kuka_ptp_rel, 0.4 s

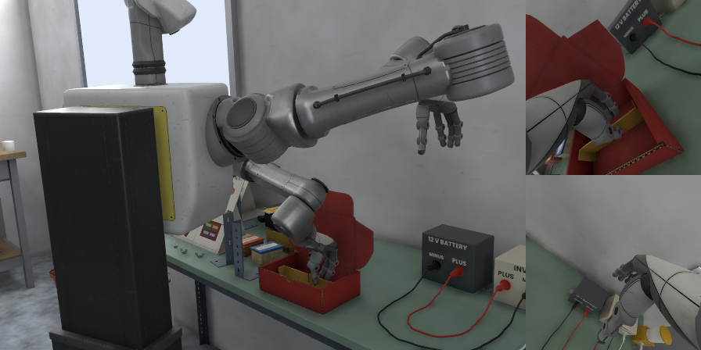R joints -41 105 46 133 70 -67 71, 494 -473 380, 0 0 -100, 94 -34 0, 104, tips 9 -10 133, 25 112 135, 7 113 135, -11 113 131. L joints 75 -10 -90 90 -151 100 -84, 377 -225 55, 16 17 -97, -95 28 -10, 20, tips 16 -33 135, 26 -69 136, 7 -69 135, -11 -43 71. Torso joints 784. Base. Camera -831 -730 613, 86 47 -22, 47 -88 -5

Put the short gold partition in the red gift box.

R: PTP_REL {A1 0.03, A2 -0.02, A3 0.05, A4 -0.01, A5 0.06, A6 -0.05, A7 -0.05}
L: PTP_REL {A1 6.36, A2 1.75, A3 5.53, A4 4.52, A5 6.14, A6 3.77, A7 -0.40}
